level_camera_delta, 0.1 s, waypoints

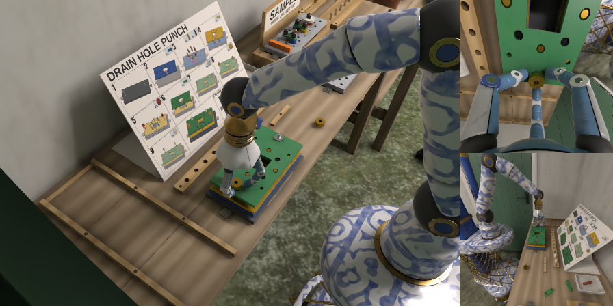R 30 701 537, 0 100 0, 54 0 -84, 33, tips 0 -24 146, 22 13 147, -21 13 146. Base. Camera 768, 2 75 67, 100 -2 0

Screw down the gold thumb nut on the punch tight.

R500500499500500500499t500500500i500500500m500500500 B500500500
